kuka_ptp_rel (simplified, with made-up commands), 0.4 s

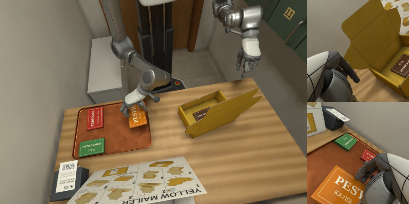R joints -3 5 -23 103 -35 -110 111, 420 -298 68, 9 -4 -100, -11 -99 3, 78, tips 10 -2 135, 25 91 136, 7 94 135, -11 89 132. L joints -13 25 -20 136 9 -66 14, 452 241 186, 19 -6 -98, -94 28 -20, 27, tips 14 -21 134, 16 -81 136, 6 -46 80, -11 -44 71. Torso joints 869. Base. Camera 807 -281 751, -52 11 -85, 32 94 -7

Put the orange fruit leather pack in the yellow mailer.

R: PTP_REL {A1 1.30, A2 3.00, A3 -6.50, A4 8.01, A5 0.44, A6 -1.52, A7 -10.37}
R: GRIP(63.5)
R: SET_middle({middle_x -0.6, middle_y -1.1, middle_z 0.0})
R: SET_ring({ring_x 0.0, ring_y -2.6, ring_z -1.0})
